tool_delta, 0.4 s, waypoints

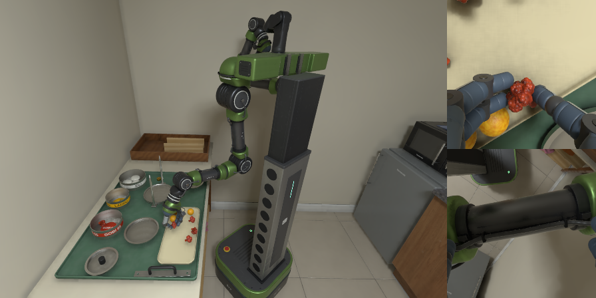R 237 183 1383, 0 100 0, -66 0 75, 126, tips 0 -75 146, 12 74 147, -12 74 147. L -216 835 753, 0 100 0, -68 0 -74, 18, tips 0 18 146, 12 -16 147, -12 -20 148. Base. Camera 1697, 2 48 88, 100 -3 0

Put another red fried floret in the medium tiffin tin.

R500500500500500500500 L469534458500499501485t500494498i500502500m500505498 B500500500
